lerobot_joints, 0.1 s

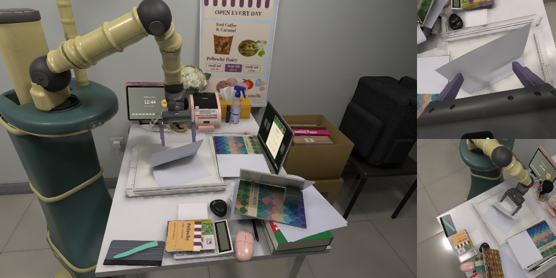R joints -34 58 34 121 -84 66 -5, 364 269 119, 46 -39 -80, -64 -77 0, 110. Torso joints 723. Camera 933 -326 670, -49 68 -55, 79 61 5
{"j1.pos": -34.0, "j2.pos": 57.6, "j3.pos": 34.1, "j4.pos": 120.8, "j5.pos": -84.2, "j6.pos": 65.9, "j7.pos": -5.4, "grip.pos": 100, "t1.pos": 723.5}

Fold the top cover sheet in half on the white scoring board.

{"j1.pos": -32.9, "j2.pos": 56.4, "j3.pos": 32.3, "j4.pos": 125.6, "j5.pos": -93.3, "j6.pos": 63.3, "j7.pos": -6.4, "grip.pos": 100, "t1.pos": 723.4}
